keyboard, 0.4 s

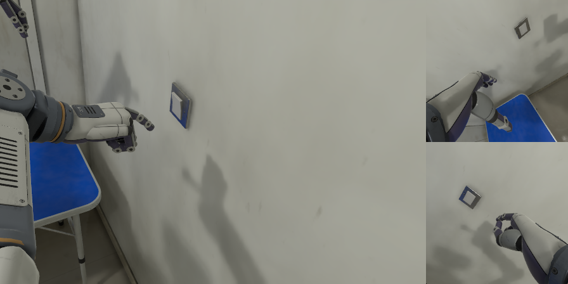R -98 400 468, 32 92 23, 75 -40 53, 0, tips 33 78 95, 29 110 121, 6 40 64, -10 38 59, -22 37 55. L -435 338 733, 0 100 0, -84 0 -55, 96, tips 15 12 123, 21 -106 124, 4 -106 125, -13 -107 122, -28 -104 102. Base. Camera 1687, 10 60 79, 99 -16 0

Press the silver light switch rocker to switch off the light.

R> a3 f36 w82 i6 q1 l9
